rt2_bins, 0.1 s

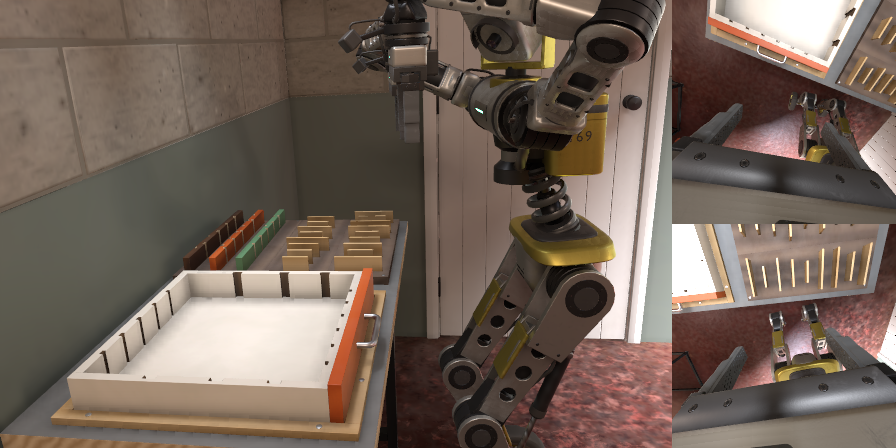R 278 32 281, 0 0 -100, 0 -100 0, 110. L 293 354 328, 0 0 -100, 0 -100 0, 110. Base. Camera 364 1232 455, 5 -95 -30, -100 -4 -6

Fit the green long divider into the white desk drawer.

0 128 128 128 128 128 128 0 128 128 128 128 128 128 0 133 128 116
